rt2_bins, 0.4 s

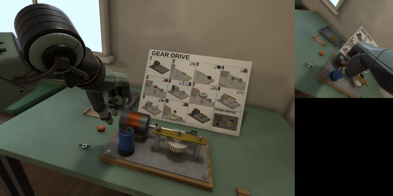R 364 -426 153, 8 -14 -99, 96 -26 12, 4, tips 20 41 149, 21 74 150, 7 52 90, -13 49 79. Camera -3 -504 410, 88 -4 -47, -1 -100 7

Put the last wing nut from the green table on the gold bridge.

0 132 183 100 152 141 130 255 128 134 126 129 122 127 128 128 127 128 128 127
